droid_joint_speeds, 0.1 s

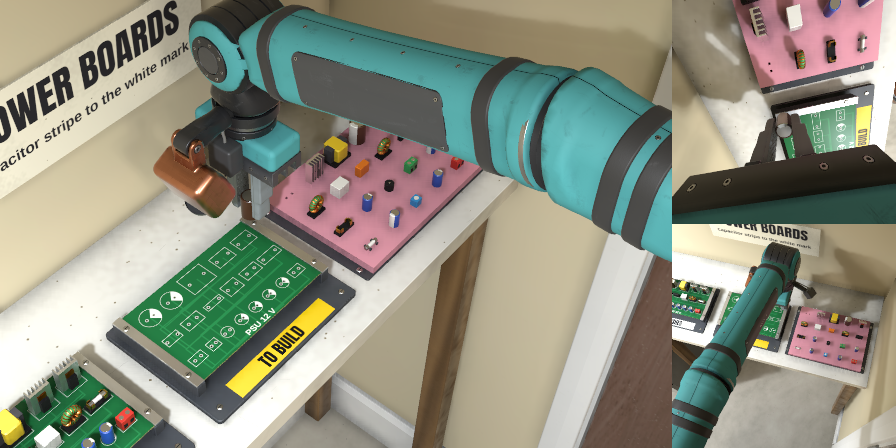R joints -3 16 90 0 73 -95, 809 41 49, 0 0 -100, -99 -14 0, 20. Camera 174 539 873, 48 -48 -73, -68 -73 3

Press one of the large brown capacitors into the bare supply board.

[-0.29, -0.02, 0.02, 0.00, 0.00, 0.29, 1.00]
